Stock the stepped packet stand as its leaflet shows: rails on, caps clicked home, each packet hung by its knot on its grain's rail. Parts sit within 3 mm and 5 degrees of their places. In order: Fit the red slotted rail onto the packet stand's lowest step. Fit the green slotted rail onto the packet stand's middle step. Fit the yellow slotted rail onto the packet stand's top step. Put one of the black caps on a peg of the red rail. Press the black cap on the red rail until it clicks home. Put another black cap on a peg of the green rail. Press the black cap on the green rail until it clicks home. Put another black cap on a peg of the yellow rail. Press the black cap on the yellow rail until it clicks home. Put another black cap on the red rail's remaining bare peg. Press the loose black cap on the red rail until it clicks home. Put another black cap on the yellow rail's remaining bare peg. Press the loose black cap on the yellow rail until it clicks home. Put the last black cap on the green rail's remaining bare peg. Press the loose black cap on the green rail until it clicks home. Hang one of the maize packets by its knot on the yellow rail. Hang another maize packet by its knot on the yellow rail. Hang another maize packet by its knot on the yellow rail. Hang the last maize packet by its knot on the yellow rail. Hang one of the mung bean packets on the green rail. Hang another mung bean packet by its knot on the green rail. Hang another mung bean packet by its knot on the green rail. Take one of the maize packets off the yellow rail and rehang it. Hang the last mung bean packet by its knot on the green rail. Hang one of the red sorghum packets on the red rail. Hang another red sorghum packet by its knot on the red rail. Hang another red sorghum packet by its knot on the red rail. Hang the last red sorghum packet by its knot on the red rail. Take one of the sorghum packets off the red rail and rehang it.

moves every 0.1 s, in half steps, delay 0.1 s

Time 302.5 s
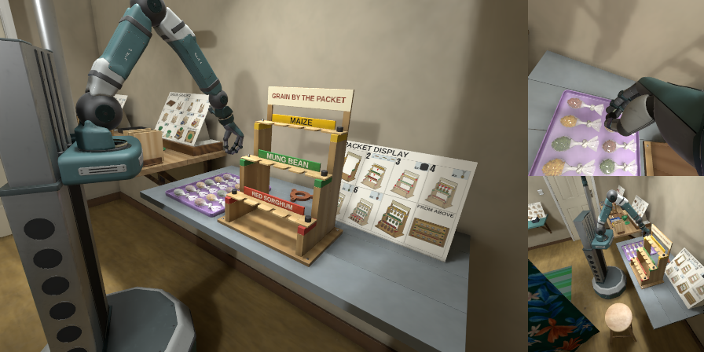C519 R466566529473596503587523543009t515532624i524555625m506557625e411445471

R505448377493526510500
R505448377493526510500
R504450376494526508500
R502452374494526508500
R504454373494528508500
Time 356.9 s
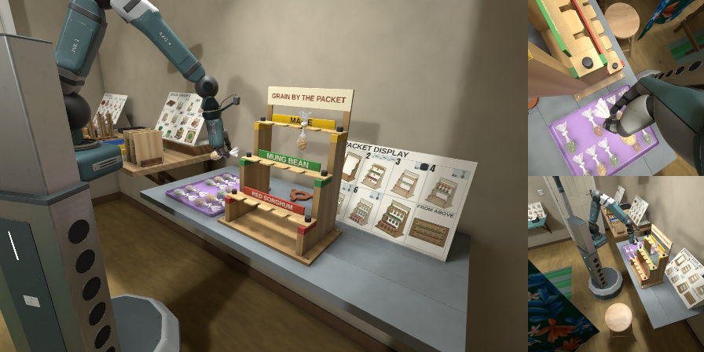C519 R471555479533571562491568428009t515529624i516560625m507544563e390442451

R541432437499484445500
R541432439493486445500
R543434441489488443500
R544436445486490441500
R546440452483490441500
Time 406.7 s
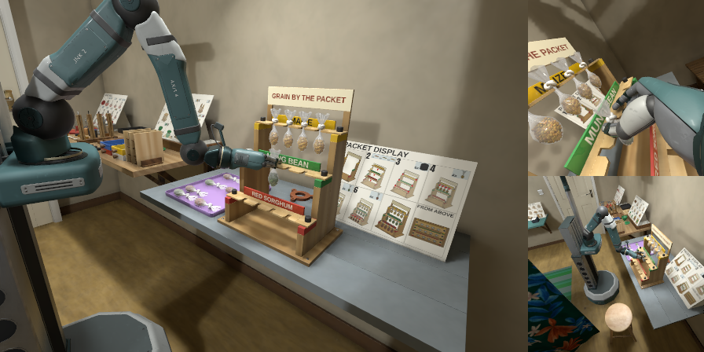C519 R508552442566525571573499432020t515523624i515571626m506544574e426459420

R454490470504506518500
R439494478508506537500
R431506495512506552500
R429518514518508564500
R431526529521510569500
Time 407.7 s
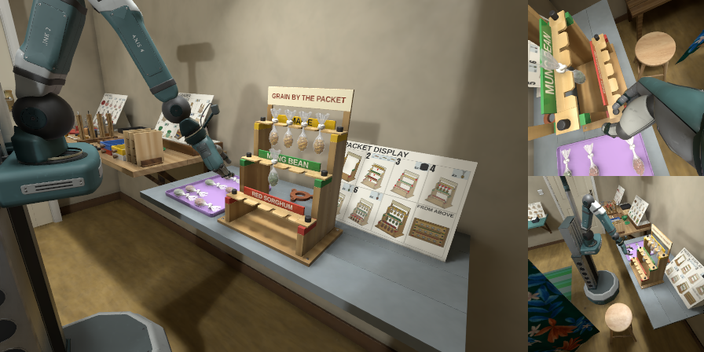C519 R473562450543556571523569431020t515523624i515571626m506544574e396440419

R437524548507520535500
R456516535503514523500
R476508521501508513500
R490504510
hold
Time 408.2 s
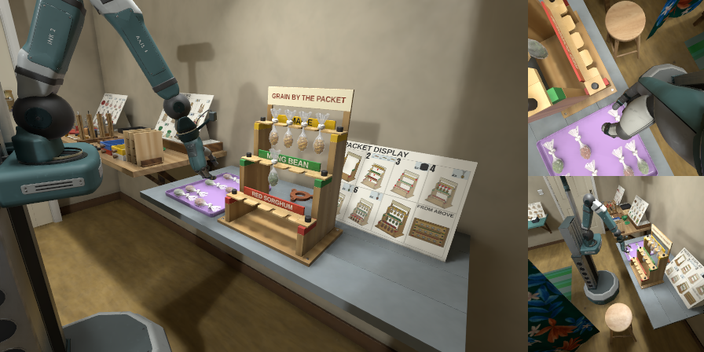C519 R460567458539563567496574433020t515523624i515571626m506544574e394440423

R499500504
hold
B508500507
B523500520
B538501533
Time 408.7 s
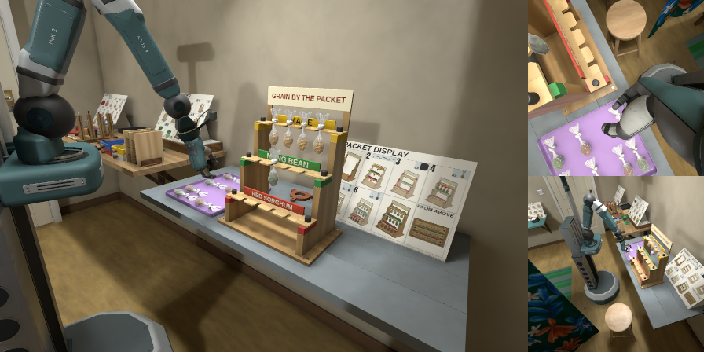C519 R461567461538562568498575433020t515523624i515571626m506544574e394440424

B547502541
B550502544
B547502540
B537501532
B522500519
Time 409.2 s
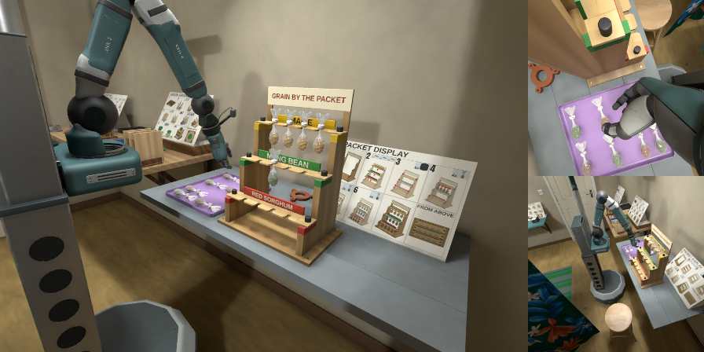C519 R471567493527563573508574433020t515523624i515571626m506544574e410440444

B511500506
B516500499
B530500496
R506504506 B540500494
B541500493
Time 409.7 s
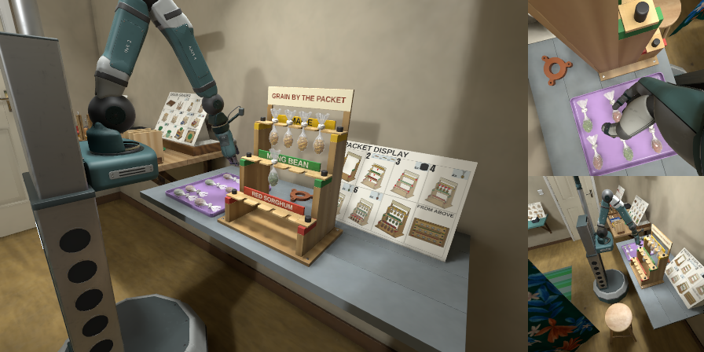C519 R478567502526563574509574434020t515523624i515571626m506544574e418440454

B532500494
B517500497
hold
hold
hold
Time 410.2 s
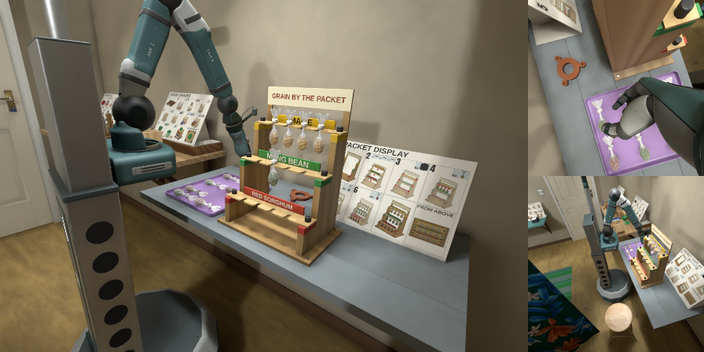C519 R488567509527563573508574433020t515523624i515571626m506544574e428440463

hold
hold
hold
R506508506496504510500
R511518511490510518500
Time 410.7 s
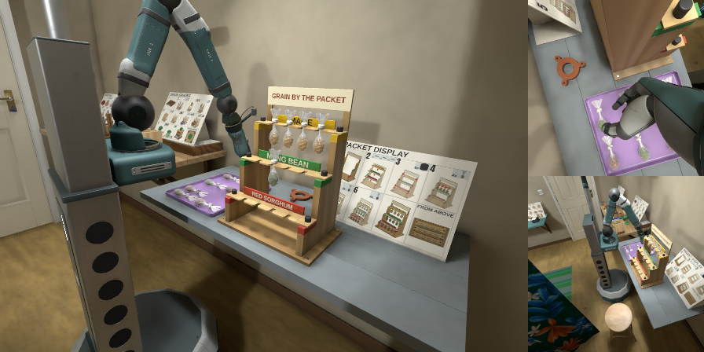C519 R488567509527563573507574433020t515523624i515571626m506544574e428440462

R518528518483516531500
R522536526474524542500
R525544534466528548500
R527548538460530548500
R527548536454532545500
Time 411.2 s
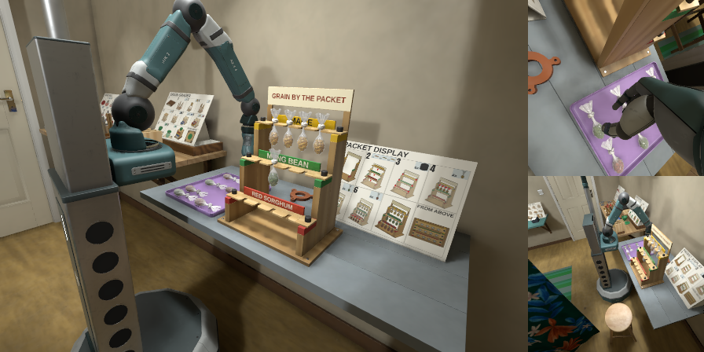C519 R493578515513585551468552421020t515523624i515571626m506544574e442449474

R525546531452530542500
R524542530453526535500
R521538524457522528500
R513528516469516520500
R508520509479508513500
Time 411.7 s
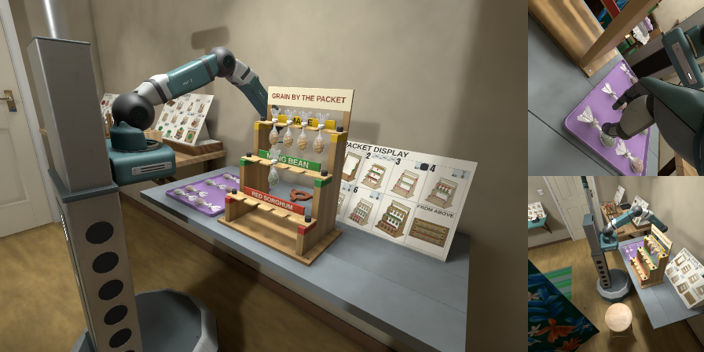C519 R498589521489599511438502422020t515523624i515571626m506544574e463480494

R504508504490504507500
hold
hold
hold
R499516501500502497500i500499500
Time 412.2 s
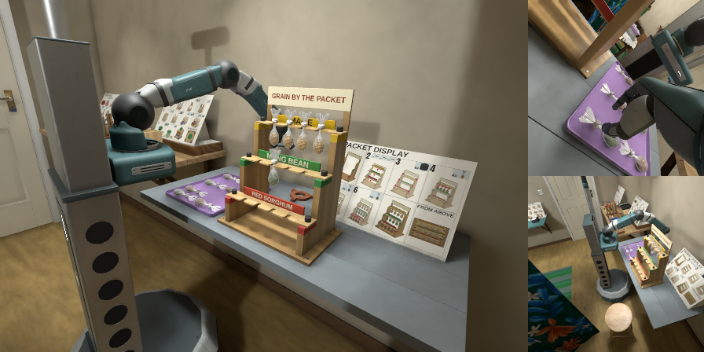C519 R498591522485599505436494424020t515523624i515571626m506544574e466490497

R497532503499504496500t500504499i500495499m500500499
R496546504497504497500t499500500i500499500m500500501
R496554504497502497500t500504499i500496499m500500499
R496548501t500502500i500497500m500500501
R497532500t500503500i500496500
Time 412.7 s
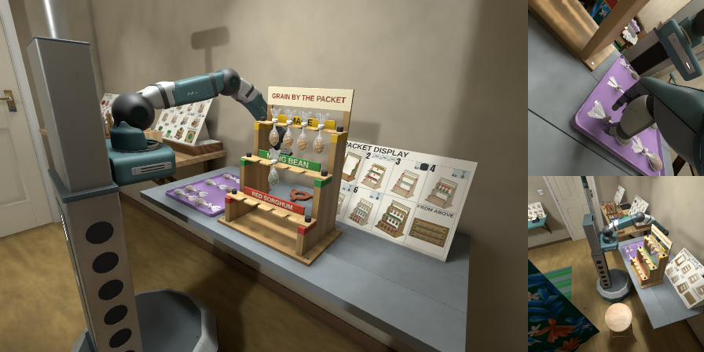C519 R498602523487599503434494425016t515525624i515568625m506543574e467496499

R499516499t500502501
Rt500502501i500496500
Rt500503500i500496500
Rt500504500i500496500
Rt500501500i499500500
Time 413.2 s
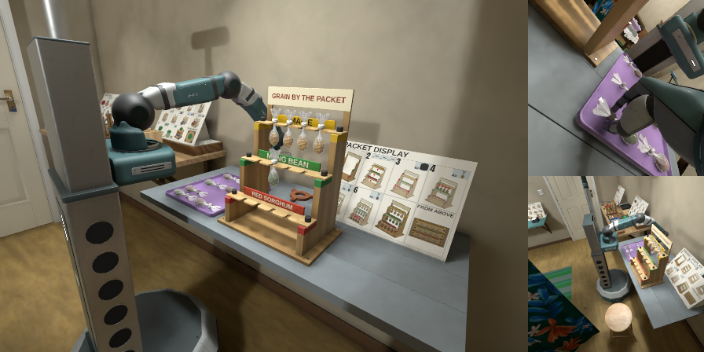C519 R497605523488599503434494425011t515528624i516564625m506543575e467498500

Rt500504499i500496499m500500499
R500496500t500508498i501492498m500500497
R500480500t501509497i502491497
R501460501501500499500t501509498i502490497m500500497
R506434506509496497500m500500497
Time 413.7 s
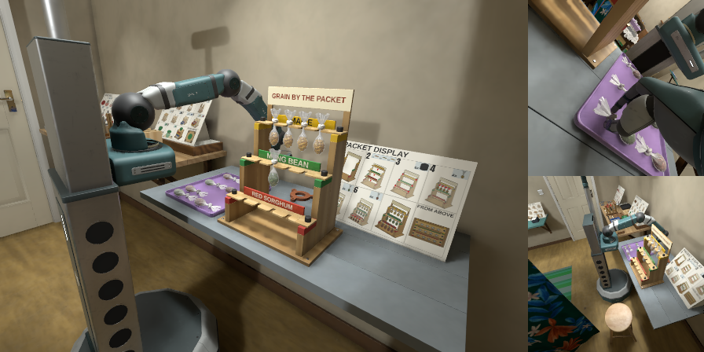C519 R497602523488599503434495425008t515530624i516562625m506544572e467497500

R507412513517488494500i501491498m500500497
R510402521527478490500m500500497
R513400527535472487500
R514400528535468485500t501509498m500500497
R515400530534468483500
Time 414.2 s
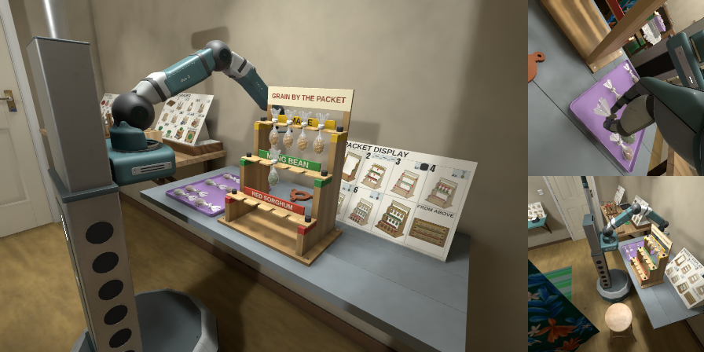C519 R500577529495597525449519416008t515530624i516562626m506544568e459475494

R514400531533468482500
R513400530533466479500m500500497
R511400526533466476500
R508402523530468473500
R504408518527472473500m500501498
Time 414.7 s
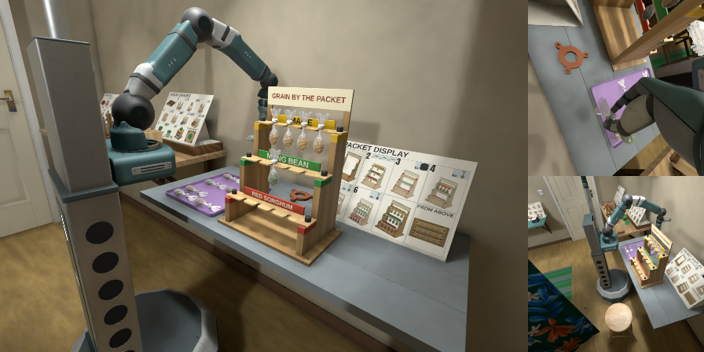C519 R504550538501585553483552416008t515530624i516562626m507544564e446455482

R503418517524476473500
R503438511519482479500
R501458507513486485500
R500480503
hold
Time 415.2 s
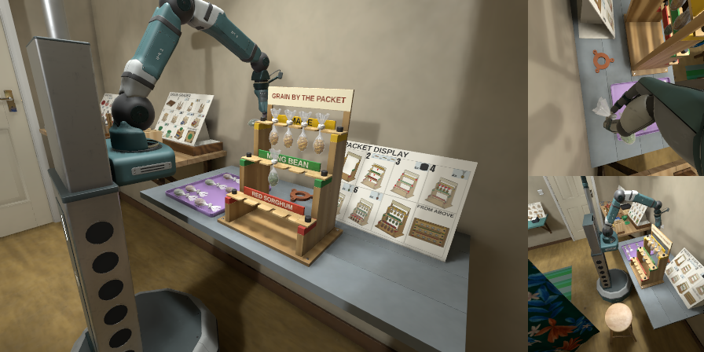C519 R505532542505574567510567426009t515530624i516562626m507545563e434445472

R500500500500500500500
hold
R499500499
R487504496503498497500
R472506489506496494500
R452506480510494490500
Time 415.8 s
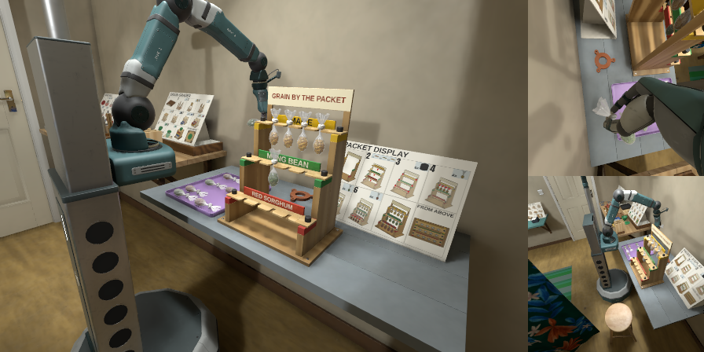C519 R503532541506573568512568427009t515530624i516562626m507545563e432444471

R438510474511492486500
R431514473511490486500
R432514474511490486500
R448510478511492489500
R465506487507494493500
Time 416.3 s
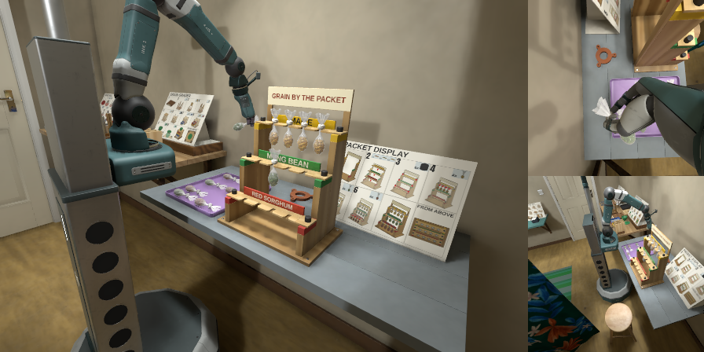C519 R486535535509564577527573437009t515530624i516562626m507545563e418437459

R483504494
R494502500
hold
hold
B499500499
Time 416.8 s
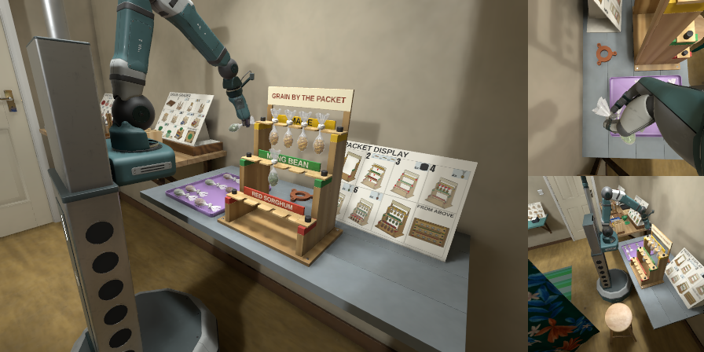C519 R483536534509562578529573439009t515530624i516562626m507545563e414436456

B493500492
B482500480
B469501467
R497498494501500499500 B457502455
R499498496 B448502447
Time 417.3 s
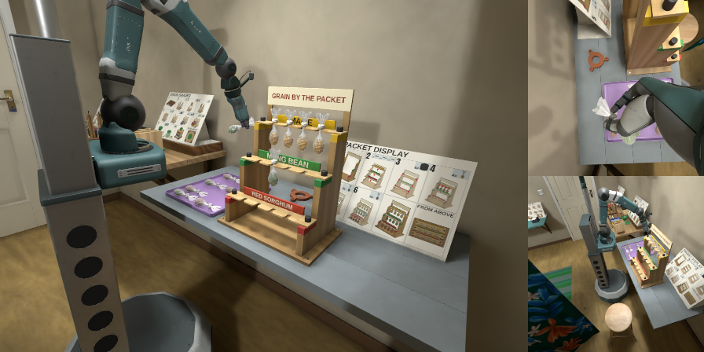C519 R483536520514562577524573436009t515530624i516562626m507545563e410436450

B442503441
B439503436
B438504436
R500500500 B441503439
B448503446
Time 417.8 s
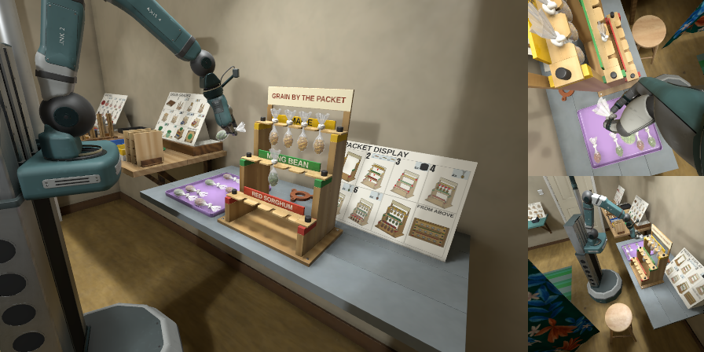C519 R474536477532562572509573433009t515530624i516562626m507545563e387436427

B457502454
B467501466
R501500501 B479501480
B491501493
R503502503 B493500510
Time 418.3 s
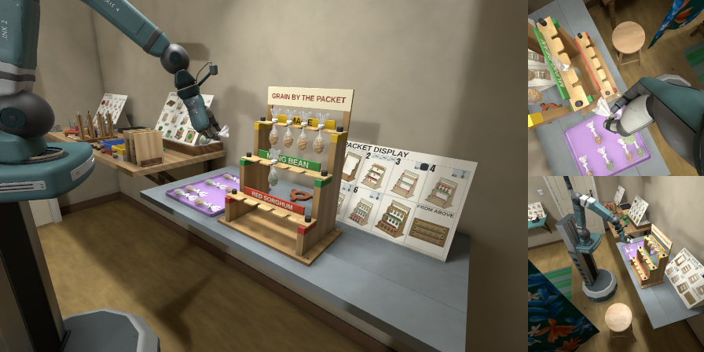C519 R464535455542562567501573432009t515530624i516562626m507545563e369436415

R503502503 B484500528
R496498501 B473499545
B466499558
B463498564
R500500500 B464498563
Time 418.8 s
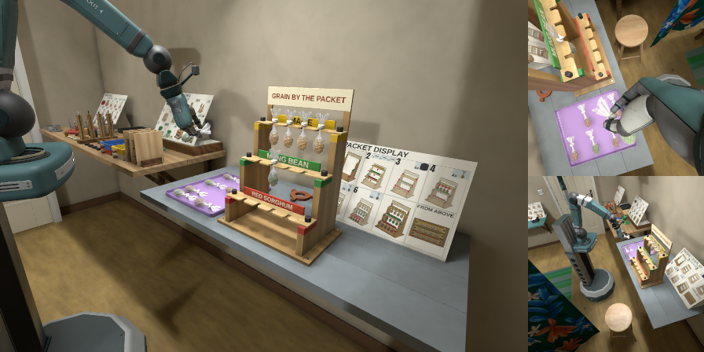C519 R444536468531562572510573433009t515530624i516562626m507545563e358436414

B469498555
B476499541
R504502501 B486500523
R504502501
R504502501
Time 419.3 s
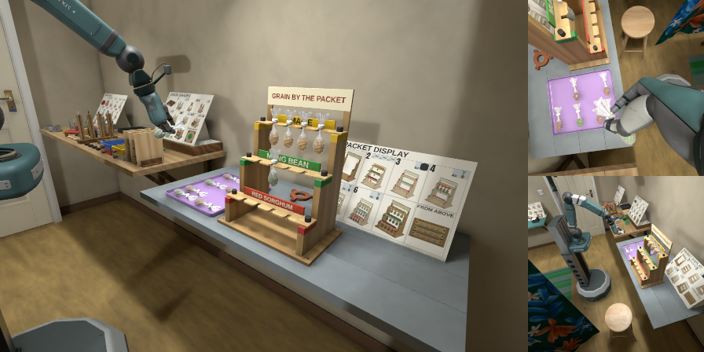C519 R421535478520562576521573435009t515530624i516562626m507545563e342436411

hold
hold
hold
hold
R516502490501500496500
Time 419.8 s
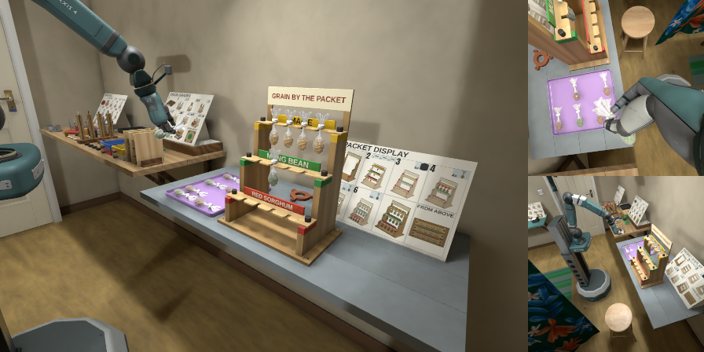C519 R422536478520562576520573435009t515530624i516562626m507545563e343436411

R533504479503498489500
R555510465504498482500
R572512451503498475500
R587514440502498470500
R594516433500500466500
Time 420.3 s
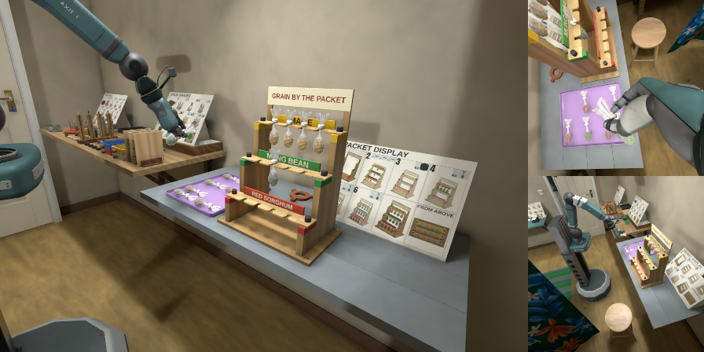C519 R435538470528556578533571437009t515530624i516562626m507545562e346437411

R598518431500502463500
R601520431497502463500
R601520431496502462500
R601518431496504462500
R599518433493504462500
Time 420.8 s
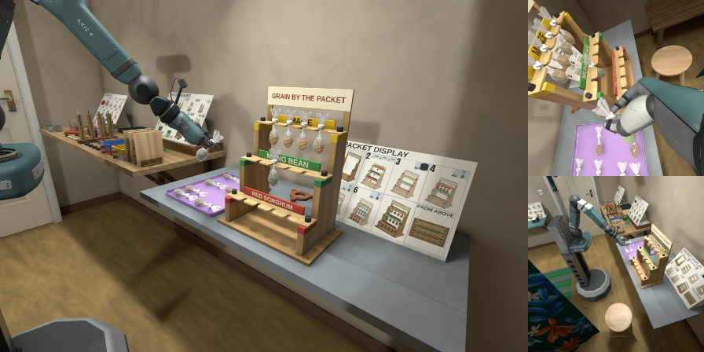C519 R462542453545546577554554436009t515530624i516562626m507545562e360441413

R599518433493506462500
R599520430492508460500
R598522431492508460500
R599522436492508460500
R601522443492508460500
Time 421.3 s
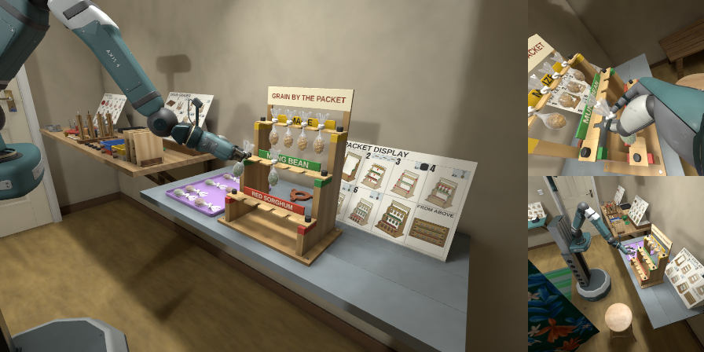C519 R489547436563532571565528430009t515530624i516562626m507545562e382452411

R596522452493506462500
R586520462495506466500
R565516472496504473500
R544512482497504480500
R523506489
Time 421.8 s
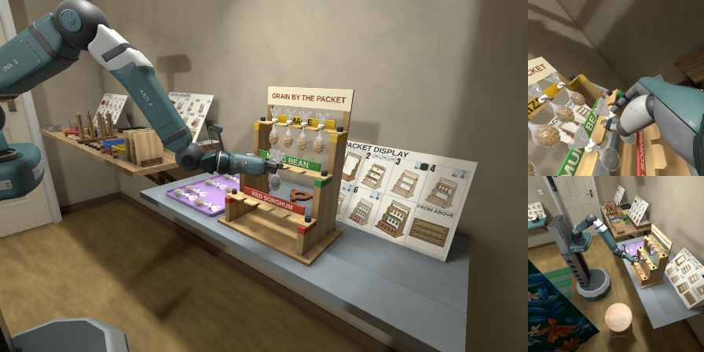C519 R511551427573517567567504426009t515530624i516562626m507545562e401472409

hold
R500500497
R499500499499500499500
hold
R500500500
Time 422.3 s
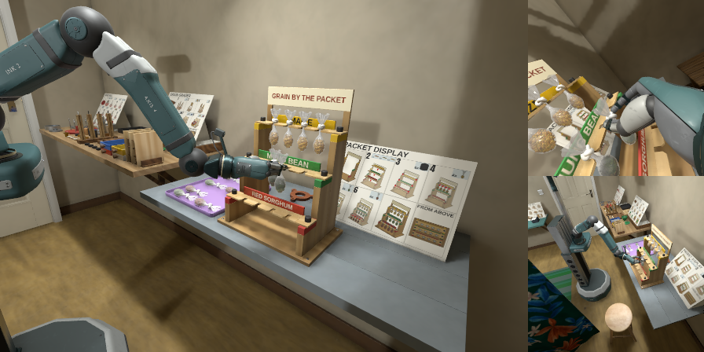C519 R513552426574515566567501426009t515530624i516562626m507545562e404475408

R501500501
R510500510501500501500
R517498520503498503500
R520498523503498503500
R520500523501498501500
R518502521500498503500t502509498i501491497
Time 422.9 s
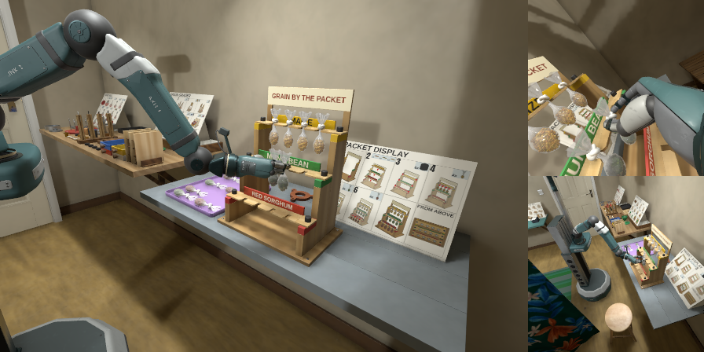C519 R516552429572515567568503427009t515530624i516562626m507545562e404477410

R515502518500498500500t502506499i501493498
R510502513500498500500t500502499i500498499
R507504507t499499500i500501500
R501504504t499497500i500504500
R500502503t500495500i500505500
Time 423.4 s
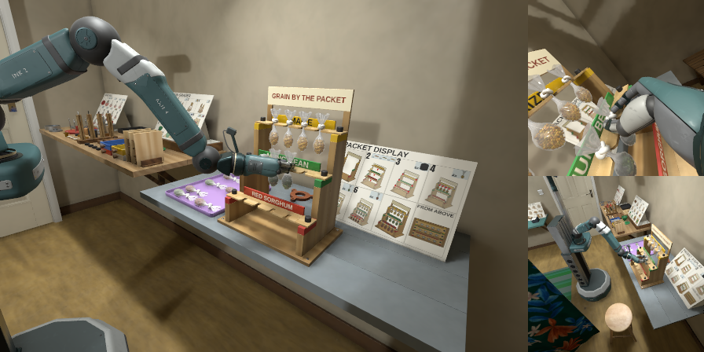C519 R520553434571515569569504428010t516529624i515563625m507545562e406479411

Rt500493500i500509500m500499505
Rt500496500i500506500m500498507
Rm500498508
Rm500500506
R490498490m500501505
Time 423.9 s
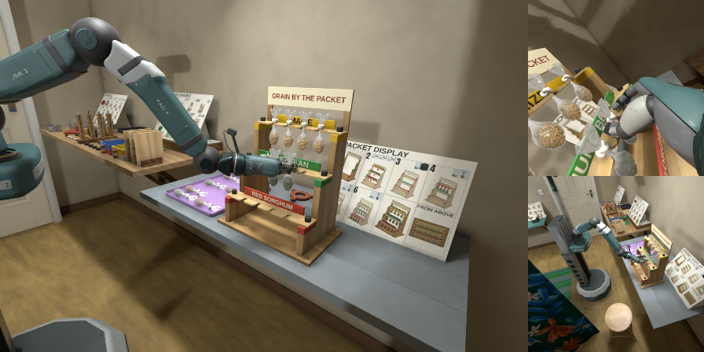C519 R520553434571515569569504428020t515523624i516571625m507543569e406479412

R476496479500502500500
R458494474503504509500
R436498476507504524500
R424506491512504541500
R415516511515504555500
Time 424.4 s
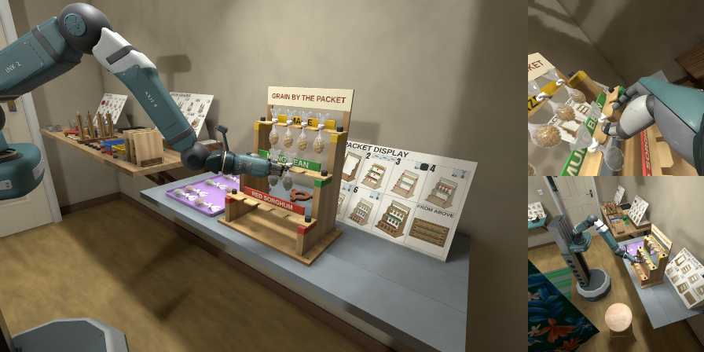C519 R511553429571520567567511426020t515523625i516571625m507544574e401471410

R415526531517504562500
R418530542517506565500
R422532549512506567500
R425532558510508567500
R428534563508510565500
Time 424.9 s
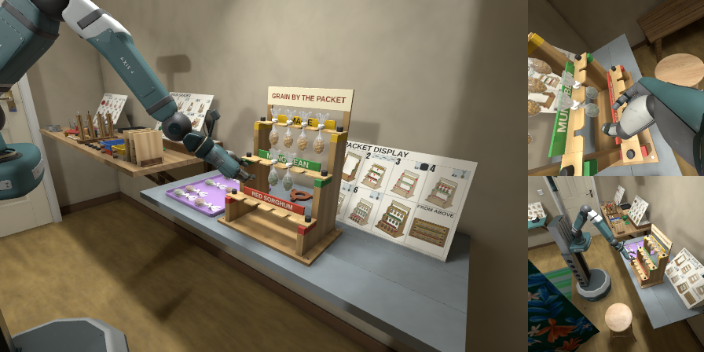C519 R488560436557545569544555429020t515523625i516571625m507544574e387456412

R430534569504512564500
R430536572500514562500
R429538573494516559500
R427538577490516558500
R427538580484518555500
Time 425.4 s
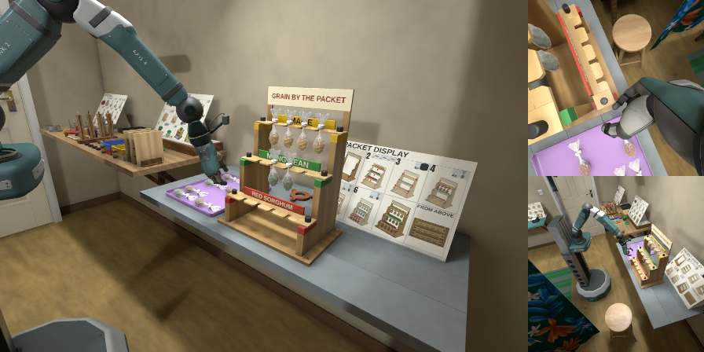C519 R468571454533569565497569428020t515523625i516571625m507544574e386457421

R427538580478518552500
R426540579473518547500
R427540577467516544500
R427540577463516539500
R430540572460514534500
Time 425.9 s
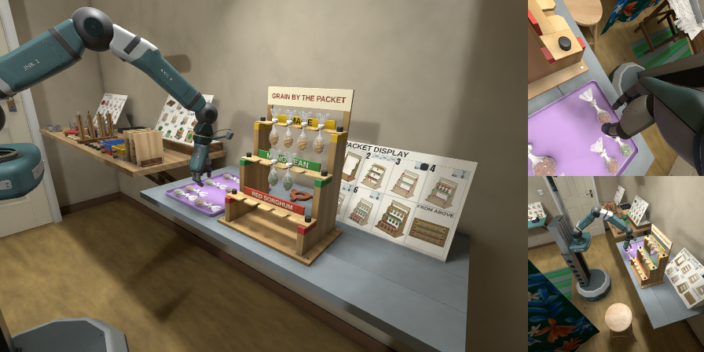C519 R447582475506590544456542420020t515523625i516571625m507544574e391471439

R430538563460510528500
R443530548465506521500
R459522532474504514500
R476514515484502507500
hold
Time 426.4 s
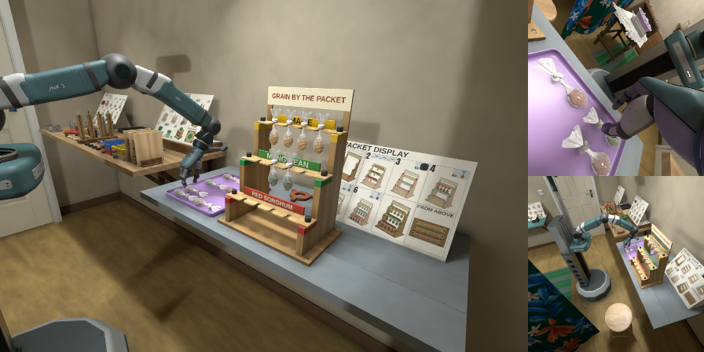C519 R430591489487598512443503418020t515523625i516571625m507544574e392494457

hold
hold
hold
R500514503t500502500i500499500
R499530504t500506499i500495499m500500499
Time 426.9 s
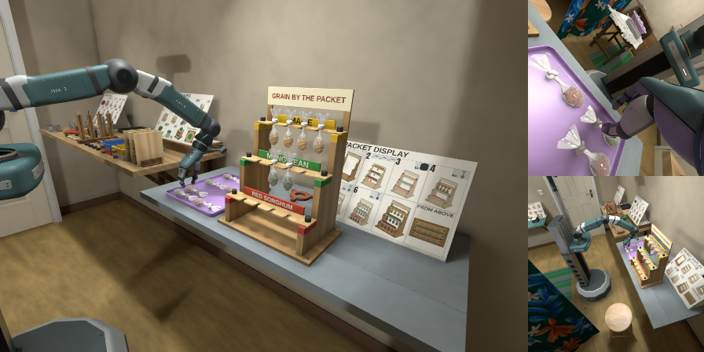C519 R429592489486598510443500418020t515523625i516571625m507544574e392496458

R496546504499500499500t500501500i499500500m500500501
R496552504t500504499i500496499m499500500
R496544504t500503500i500497500m500500501
R497532503
R497516500t500503501
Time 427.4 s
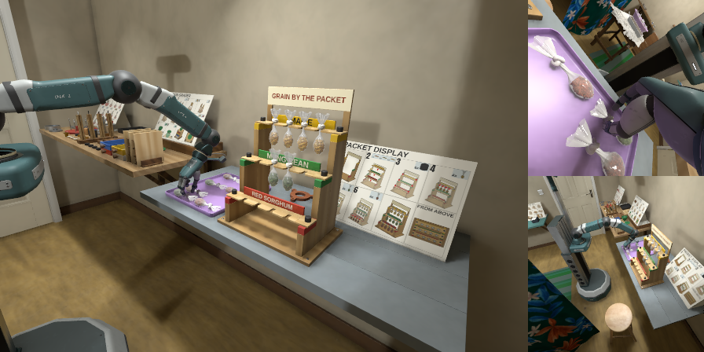C519 R428603491486599509443500418014t515527624i515568625m506544574e393504460

Rt500503500i500497500
Rt500504500
Rt500505500i500497501
Rt500502500i500499500
Rt500505498i500495498m500500498
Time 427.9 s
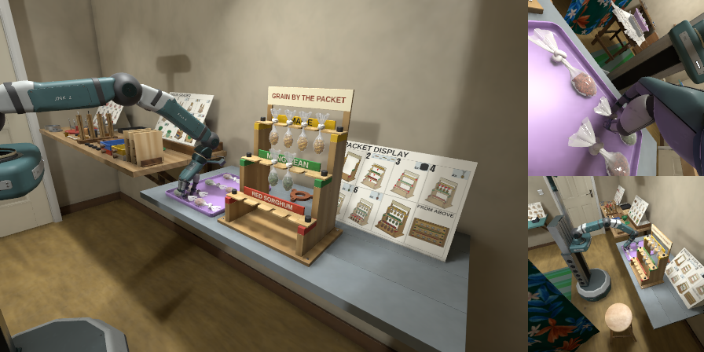C519 R428605491486599509443500418009t515531625i515565625m507544574e393505460

R500496500t500507497i501491497m500500497
R501480501
R504462499501500499500t500509498i501492498m500500497
R517444486513498496500t501509498m500500497
R533436470526494489500m500500497
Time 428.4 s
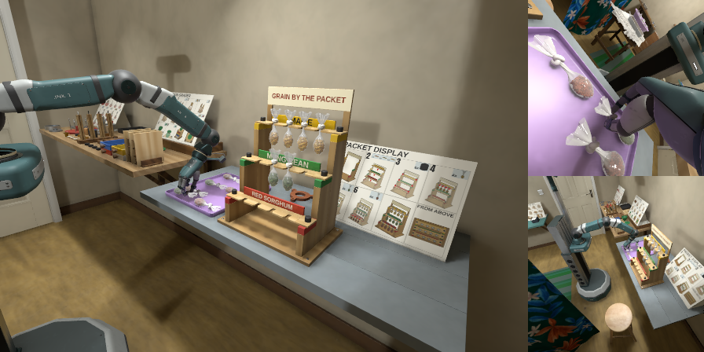C519 R428601491487599510443501418008t515531624i515564625m507544571e393502459

R546440452538488482500m500500497
R551448441544484473500
R551452435544480468500m500500497
R551454435540478463500
R553454437533478459500m500500497
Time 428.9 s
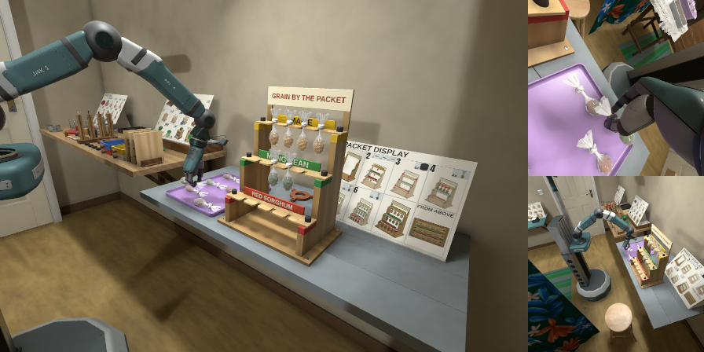C519 R441585479503591542458539418008t515532624i515564625m507544567e390472442

R553454439529478455500
R557456441523478452500m500501498
R558456442517476449500
R560454441513478448500
R560454441507480445500
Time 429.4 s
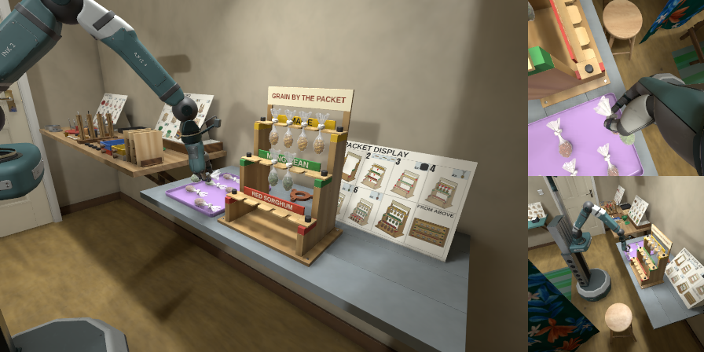C519 R457572463525571566500568427008t515532624i515564625m507545564e381455424

R558454442503480443500
R557456444499484442500
R555458448496486439500
R557460455492488438500
R561466465490490436500
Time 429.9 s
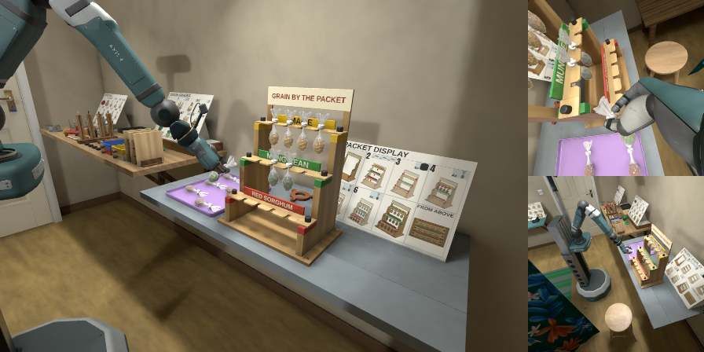C519 R472559448546551573548556432008t515532624i515564625m507545563e378450415

R562472475490492436500
R559484486490494439500
R554494497490494445500
R540500503493496456500
R525504503497498469500
